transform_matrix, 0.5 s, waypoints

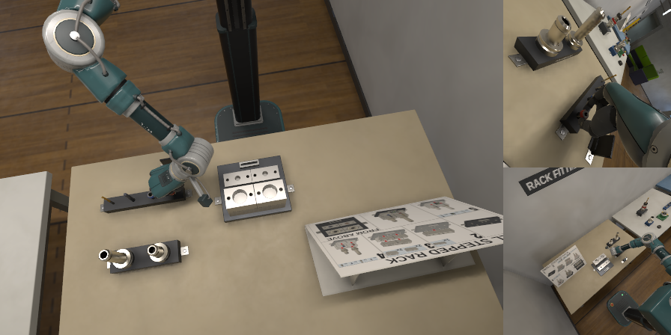R 528 -268 50, -19 -10 -98, 28 -96 5, 6, tips 16 32 124, 16 61 125, 7 45 63, -10 43 55, -22 42 51. Base. Camera 824 -29 869, -38 0 -93, 14 99 -5
matrix: 0.941 0.282 -0.188 0.528 0.266 -0.958 -0.105 -0.268 -0.210 0.048 -0.976 0.050; gripper: 0.006; thumb: 0.016 0.032 0.124; index: 0.016 0.061 0.125; middle: 0.007 0.045 0.063; ring: -0.010 0.043 0.055; little: -0.022 0.042 0.051
base: 0.000 0.000 0.000

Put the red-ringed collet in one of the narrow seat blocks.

matrix: 0.939 0.285 -0.193 0.529 0.268 -0.957 -0.107 -0.269 -0.215 0.049 -0.975 0.071; gripper: 0.000; thumb: 0.017 0.044 0.119; index: 0.018 0.048 0.121; middle: 0.006 0.045 0.063; ring: -0.010 0.044 0.055; little: -0.021 0.041 0.052
